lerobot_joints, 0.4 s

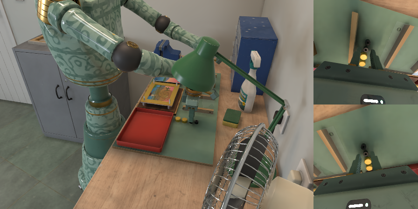R joints 70 20 -97 62 101 -80 69, 511 -144 924, -1 1 -100, 0 -100 -1, 28. L joints 51 18 -60 64 81 -101 69, 510 155 923, 0 -1 -100, 0 -100 1, 28. Torso joints 486. Base. Camera 584 -968 1534, -22 80 -56, 97 26 -1
{"right_j1.pos": 69.5, "right_j2.pos": 19.6, "right_j3.pos": -97.1, "right_j4.pos": 62.5, "right_j5.pos": 100.9, "right_j6.pos": -80.1, "right_j7.pos": 69.0, "right_grip.pos": 25, "left_j1.pos": 50.7, "left_j2.pos": 18.1, "left_j3.pos": -60.4, "left_j4.pos": 64.5, "left_j5.pos": 81.0, "left_j6.pos": -101.4, "left_j7.pos": 69.3, "left_grip.pos": 25, "t1.pos": 486.2, "forward.pos": 0.0, "left.pos": 0.0, "turn_left.pos": 0.0}

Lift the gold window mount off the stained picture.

{"right_j1.pos": 75.8, "right_j2.pos": 24.9, "right_j3.pos": -99.9, "right_j4.pos": 78.6, "right_j5.pos": 103.9, "right_j6.pos": -84.4, "right_j7.pos": 80.7, "right_grip.pos": 25, "left_j1.pos": 51.5, "left_j2.pos": 23.3, "left_j3.pos": -60.8, "left_j4.pos": 80.5, "left_j5.pos": 89.2, "left_j6.pos": -112.5, "left_j7.pos": 83.4, "left_grip.pos": 25, "t1.pos": 486.6, "forward.pos": -0.1, "left.pos": 0.0, "turn_left.pos": 0.0}
